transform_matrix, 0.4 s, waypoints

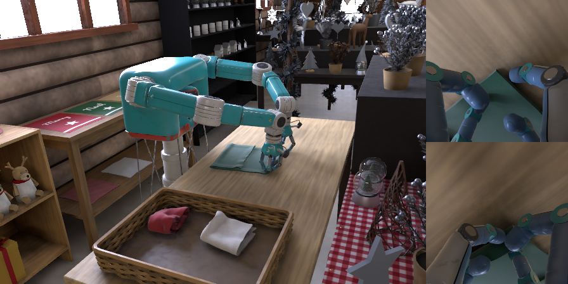R 506 -121 814, -7 0 -100, -100 -2 7, 1, tips 0 3 116, 19 0 91, 0 17 124, -19 0 91. L 499 101 811, -8 0 -100, 100 2 -8, 35, tips 0 27 120, 19 0 91, 0 -22 122, -19 0 91. Base. Camera 819 -1377 1445, -38 85 -36, 92 38 -7
right matrix: 0.025 -0.997 -0.074 0.506 -1.000 -0.025 0.000 -0.121 -0.002 0.074 -0.997 0.814; gripper: 0.001; thumb: 0.000 0.003 0.116; index: 0.019 0.000 0.091; middle: 0.000 0.017 0.124; ring: -0.019 0.000 0.091
left matrix: -0.023 0.997 -0.079 0.499 1.000 0.023 -0.003 0.101 -0.001 -0.079 -0.997 0.811; gripper: 0.035; thumb: 0.000 0.027 0.120; index: 0.019 0.000 0.091; middle: 0.000 -0.022 0.122; ring: -0.019 0.000 0.091
base: 0.000 0.000 0.000

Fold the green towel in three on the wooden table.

right matrix: 0.023 -0.997 -0.070 0.507 -1.000 -0.023 -0.002 -0.123 0.000 0.070 -0.998 0.807; gripper: 0.000; thumb: 0.000 0.007 0.112; middle: 0.000 0.005 0.120
left matrix: -0.023 0.997 -0.077 0.499 1.000 0.023 -0.001 0.101 0.001 -0.077 -0.997 0.806; gripper: 0.016; thumb: 0.000 0.017 0.123; middle: 0.000 -0.012 0.122; ring: -0.020 0.000 0.091
